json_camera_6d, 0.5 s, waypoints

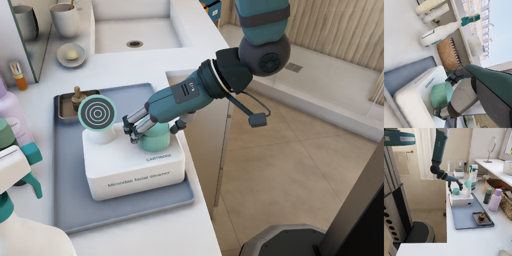R -67 6 579, -40 46 79, -86 12 -50, 65, tips 15 7 124, 24 87 125, 6 87 125. Base. Camera 1344, 4 -75 -66
{"arm": {"position": [-0.067, 0.006, 0.579], "rotation": [0.322, 0.881, -0.345, -0.858, 0.118, -0.500], "gripper": 0.065, "thumb": [0.015, 0.007, 0.124], "index": [0.024, 0.087, 0.125], "middle": [0.006, 0.087, 0.125]}, "base": [0.000, 0.000, 0.000]}

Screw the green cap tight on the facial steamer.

{"arm": {"position": [-0.067, 0.006, 0.579], "rotation": [0.324, 0.883, -0.338, -0.855, 0.121, -0.504], "gripper": 0.039, "thumb": [0.015, 0.020, 0.124], "index": [0.024, 0.074, 0.125], "middle": [0.006, 0.073, 0.125]}, "base": [0.000, 0.000, 0.000]}
